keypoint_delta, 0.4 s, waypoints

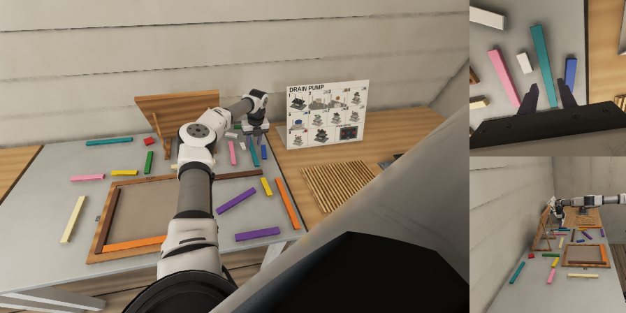R 87 596 641, 1 100 -2, 98 0 17, 38. Base. Camera 658, 0 73 68, 100 0 0

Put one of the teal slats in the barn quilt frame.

R503502505500499503501499500
